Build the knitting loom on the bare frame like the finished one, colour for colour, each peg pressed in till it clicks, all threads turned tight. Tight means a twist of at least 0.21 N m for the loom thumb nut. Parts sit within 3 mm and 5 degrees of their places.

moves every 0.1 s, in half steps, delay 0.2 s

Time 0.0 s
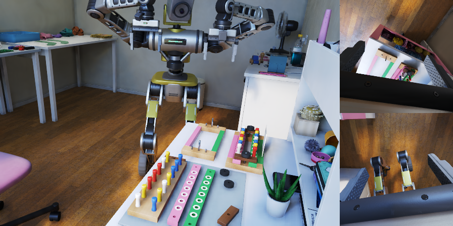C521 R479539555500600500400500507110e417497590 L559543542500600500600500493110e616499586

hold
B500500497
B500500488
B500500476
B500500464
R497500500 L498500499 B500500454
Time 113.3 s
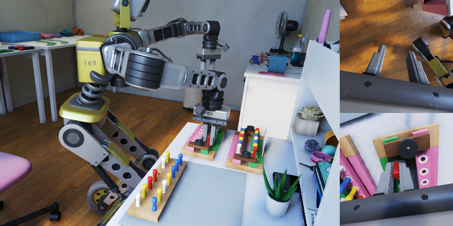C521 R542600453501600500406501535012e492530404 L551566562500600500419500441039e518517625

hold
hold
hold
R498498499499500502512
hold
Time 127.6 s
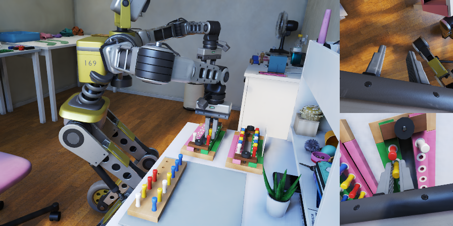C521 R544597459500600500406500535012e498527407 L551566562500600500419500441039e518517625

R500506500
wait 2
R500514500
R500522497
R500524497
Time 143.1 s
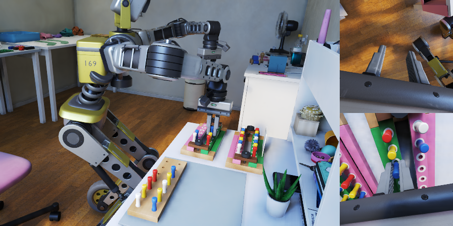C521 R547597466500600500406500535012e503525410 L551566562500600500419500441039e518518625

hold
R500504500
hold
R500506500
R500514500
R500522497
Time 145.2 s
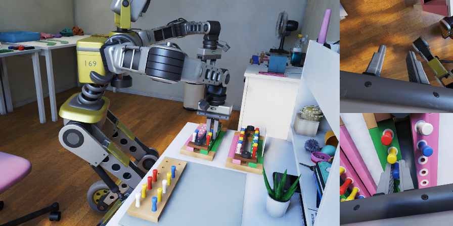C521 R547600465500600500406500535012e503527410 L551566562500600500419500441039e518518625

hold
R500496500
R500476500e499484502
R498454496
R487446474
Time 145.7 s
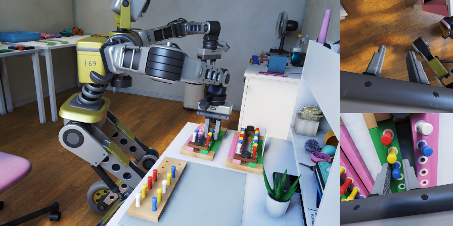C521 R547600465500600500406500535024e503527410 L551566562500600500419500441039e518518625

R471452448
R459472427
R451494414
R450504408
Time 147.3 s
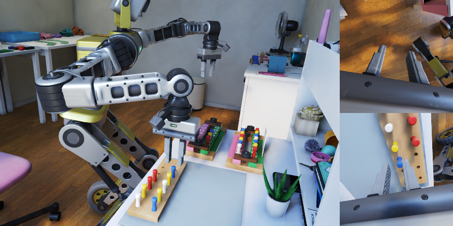C521 R511591402500600501406500535024e440546401 L551566562500600500419500441039e518517625

hold
hold
hold
R503512500
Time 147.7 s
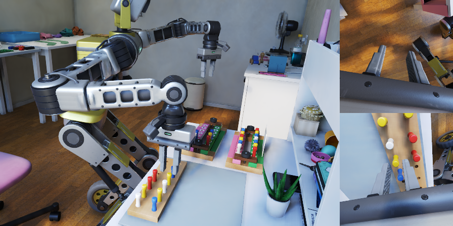C521 R509594399500600501406500535024e438547402 L551566562500600500419500441039e518518625

R501526498
R500534500
R500532500
R500526500
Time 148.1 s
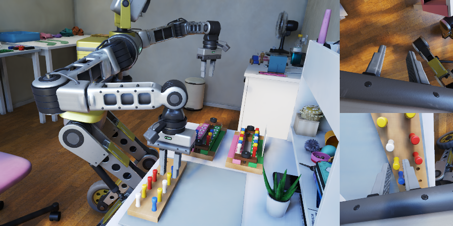C521 R510598398500600500406500535024e438547402 L551566562500600500419500441039e518518625

R500520500
R500510500
hold
R500500500
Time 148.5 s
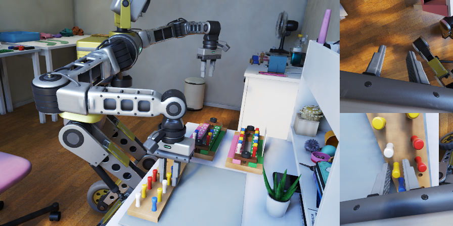C521 R510603399500600500406500535024e437546402 L551566562500600500419500441039e518518625

R500500500500500500477
hold
hold
hold
hold
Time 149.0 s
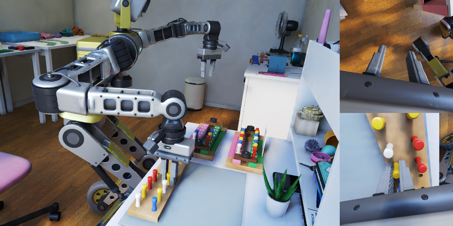C521 R509603399500600500406500535012e437546402 L551566562500600500419500441039e518518625

hold
R500474500e502506501
R502446504e504508501
R509434526
R517438552
R528460578
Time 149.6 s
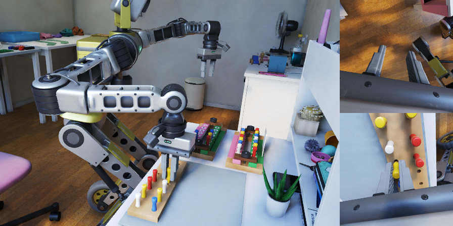C521 R510597399500600500406500535012e438547402 L551566562500600500419500441039e518517625

R535482596
R537492604e565478485
R537494604e575474487
R538494605e581466489
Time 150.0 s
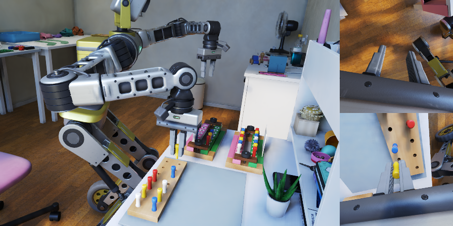C521 R515588414500600500406500535012e446543399 L551566562500600500419500441039e518517625

R537494604
R537494604
R538494605
R538494605
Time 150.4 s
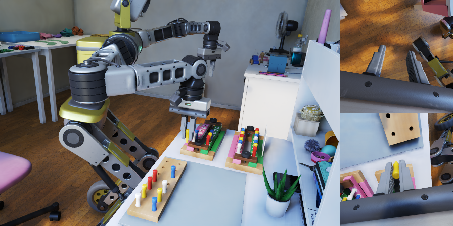C521 R524587437500600500406500535012e464536397 L551566562500600500419500441039e518517625

R537496604
R533508592e600462546
R529524574
R517534542
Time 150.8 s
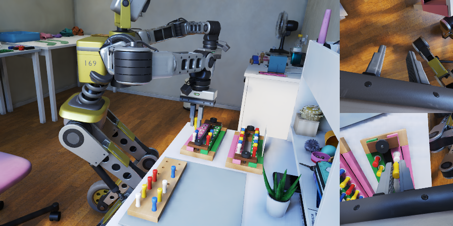C521 R532586460500600500406500535012e488526402 L551566562500600500419500441039e518517625

R507536515
R502522501
R501508498
hold
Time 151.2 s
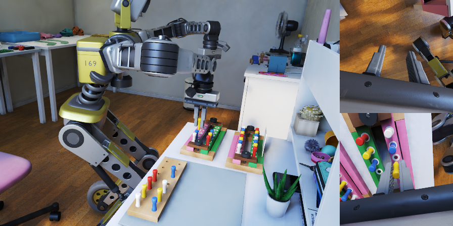C521 R535592470500600500406500535012e500523409 L551566562500600500419500441039e518518625

hold
R500510500
R498518499
R500522497
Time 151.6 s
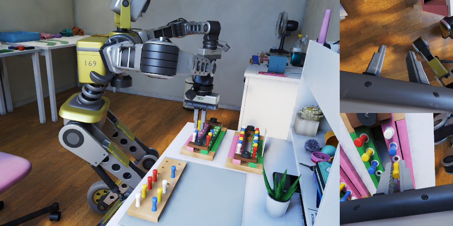C521 R536593470500600500406500535012e500524408 L551566562500600500419500441039e518518625

R501518498
R500516500
R500514500
R500510500
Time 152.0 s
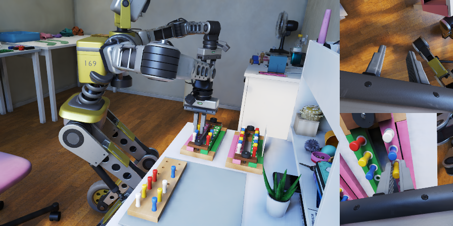C521 R535598470500600500406500535012e501525409 L551566562500600500419500441039e518518625

hold
hold
R500514500
R500522497
R500522497
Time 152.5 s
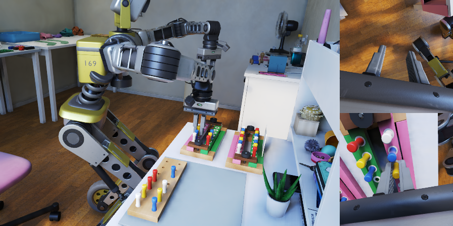C521 R535599470500600500406500535012e501526409 L551566562500600500419500441039e518518625

R500518497
R498520496
R500518497
R498510499
R498502499
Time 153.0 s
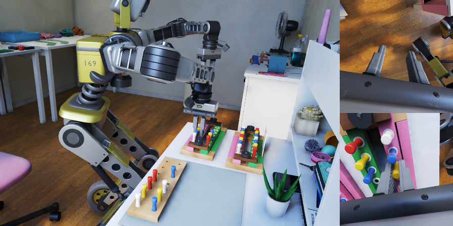C521 R535600470501600501406501535012e501527409 L551566562500600500419500441039e518518625

R500500500
hold
R500498500
hold
hold
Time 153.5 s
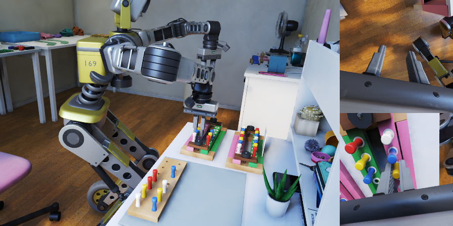C521 R535600470500600500406500535012e501527409 L551566562500600500419500441039e518518625

hold
R500498500500500500512
hold
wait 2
R498486499
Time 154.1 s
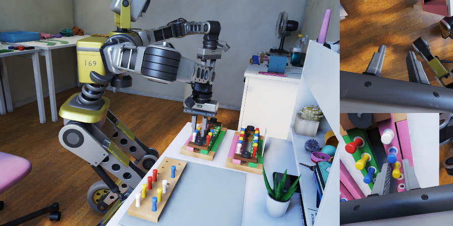C521 R535600470500600501406500535024e501526409 L551566562500600500419500441039e518517625

R498462496
R491450474
R480454442
R470470415
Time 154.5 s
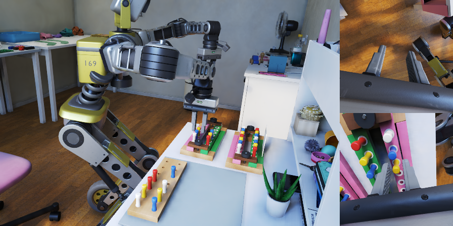C521 R535594469500600500406500535024e500525408 L551566562500600500419500441039e518518625

R466488400
R463500396
R465504394
R465506394
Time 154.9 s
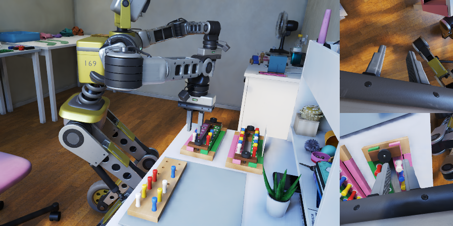C521 R528589450500600501406500535024e480530400 L551566562500600500419500441039e518518625

R463506393e398544502
R463504393e413544509
R463504396e426536514
R463504396e435528515
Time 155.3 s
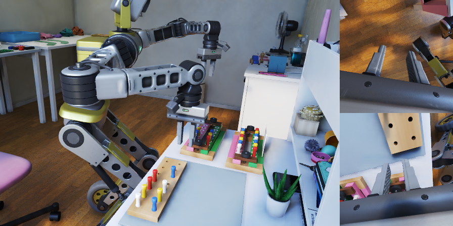C521 R520590427500600501406500535024e456539397 L551566562500600500419500441039e518517625

R465502394e450522516
R465504397e461516514
R468504404e470510511
R474508426497500500500e480506508
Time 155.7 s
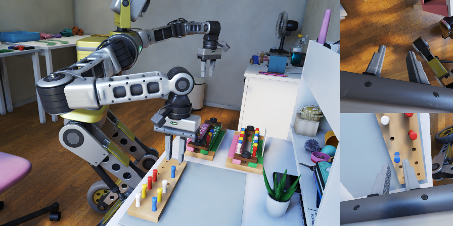C521 R512591404500600501407500535024e442546401 L551566562500600500419500441039e518517625

R483518454
R493520478
hold
R501502498
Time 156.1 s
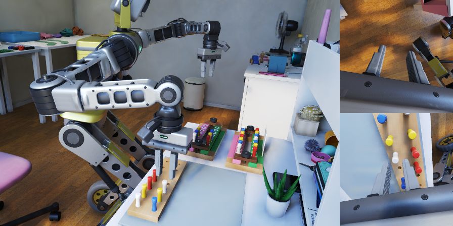C521 R507594391500600500407500535024e436548403 L551566562500600500419500441039e518517625

hold
hold
R502512501
R500526500
R501534498
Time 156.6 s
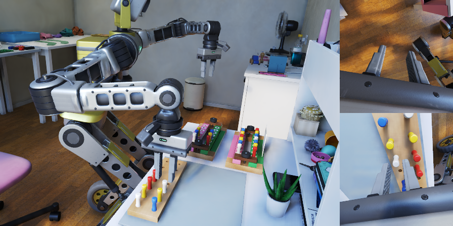C521 R507594390500600500406500535024e436548403 L551566562500600500419500441039e518517625

R500532500
R500526500
R500520500
hold
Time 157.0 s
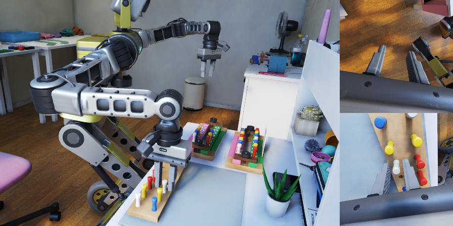C521 R507601390500600500406500535024e436547403 L551566562500600500419500441039e518517625

R500502500
hold
R500500500500500500477
hold
hold
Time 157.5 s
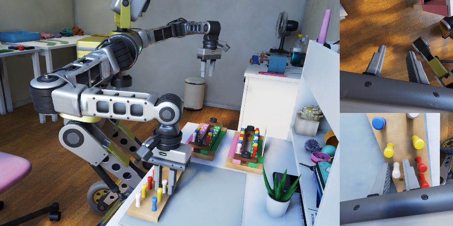C521 R507603390500600500406500535024e436547403 L551566562500600500419500441039e518517625

hold
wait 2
R500476500e499508502
R502452504
R512440525
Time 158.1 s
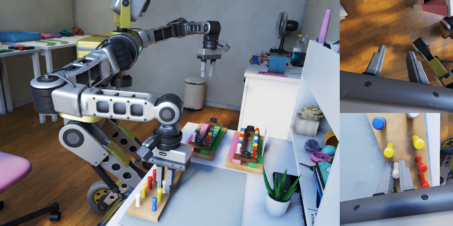C521 R507603390500600500406500535012e436547403 L551566562500600500419500441039e518517625

R526444550
R537462573e536490487
R543482584e545488485
R546492591e555482485
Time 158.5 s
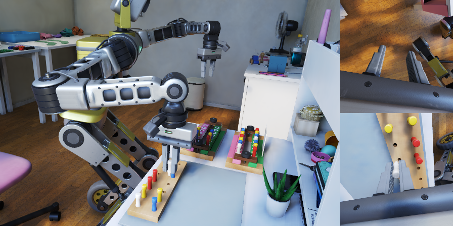C521 R511591397500600500407500535012e438546402 L551566562500600500419500441039e518517625

R546494591
R546494591
R546494591
R547494592
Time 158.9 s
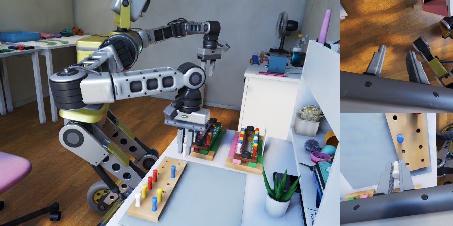C521 R521589417500600499406500535012e450542399 L551566562500600500419500441039e518517625

R546494591
R546494591
R546494591
R546494591e597454529
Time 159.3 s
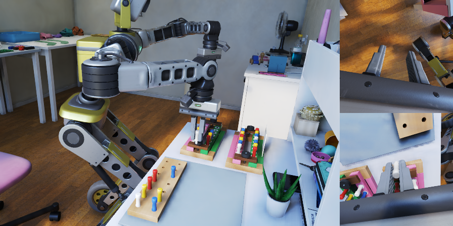C521 R531587437500600499406500535012e468534397 L551566562500600500419500441039e518517625

R546494591e595458535
R547490589e592466543
R544496590e587470550
R539512577
